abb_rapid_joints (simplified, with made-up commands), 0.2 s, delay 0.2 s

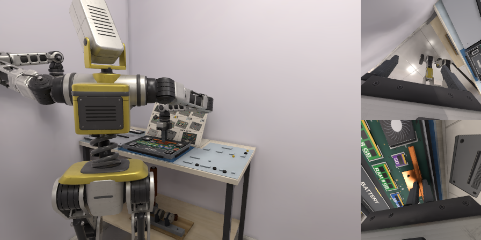R joints 64 55 -79 99 73 -82 -7, 440 -271 32, 0 0 -100, 77 -63 0, 11. L joints 131 65 -112 113 -68 98 -133, 370 290 294, 0 0 -100, 0 -100 0, 110. Torso joints 365. Base. Camera -823 -120 427, 96 -19 -20, -19 -98 3
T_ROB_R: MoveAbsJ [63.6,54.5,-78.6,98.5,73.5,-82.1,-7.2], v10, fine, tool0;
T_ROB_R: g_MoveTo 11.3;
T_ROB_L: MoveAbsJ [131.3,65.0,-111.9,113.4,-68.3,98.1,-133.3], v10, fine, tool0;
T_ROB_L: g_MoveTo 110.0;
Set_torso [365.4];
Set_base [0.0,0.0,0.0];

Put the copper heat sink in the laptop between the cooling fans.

T_ROB_R: MoveAbsJ [64.2,54.9,-78.1,99.3,74.0,-83.1,-7.0], v40, fine, tool0;
T_ROB_R: g_MoveTo 26.3;
